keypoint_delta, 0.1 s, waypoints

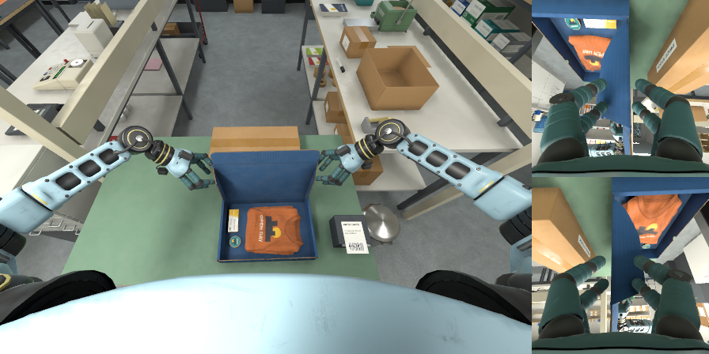R 181 545 325, -64 77 -6, 3 -5 -100, 36, tips 18 -27 131, 19 25 131, -19 25 130, -19 -25 130. L -183 545 313, 64 77 -2, -3 5 100, 36, tips 19 27 131, 19 -26 131, -19 -26 130, -19 25 131. Base. Head 0 60. Camera 803, 0 87 50, 100 0 0

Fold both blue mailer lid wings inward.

R482501500501497464499501536t500518493i500475491m500474491r500526491 L519500502499499463498502535t500481494i500526490m500526491r500473489 B500500500 E499500
